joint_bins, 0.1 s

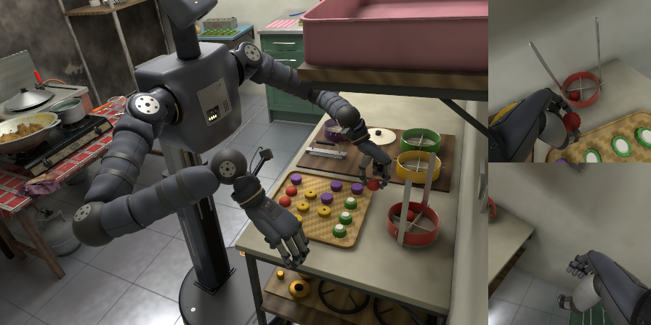R joints 54 62 -45 116 -126 81 -136, 539 -294 245, 0 0 -100, 100 0 0, 47, tips 15 16 124, 21 78 125, 4 79 125, -12 79 122, -28 81 109. L joints 40 43 -50 108 33 -71 69, 562 172 111, 2 -28 -96, -98 -20 4, 20, tips 15 -22 124, 15 -72 125, 7 -43 68, -10 -41 61, -21 -40 55. Torso joints 779. Base. Camera 858 -731 833, -56 62 -55, 79 60 -14

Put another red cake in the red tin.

128 128 128 128 128 128 128 127 128 128 128 128 128 128 128 128 128 128 128 128 128 128 128 136 114 128 112 121 120 135 15 128 128 128 128 128 128 128 128 128 128 128 128 128 128 128 128 128 128 128
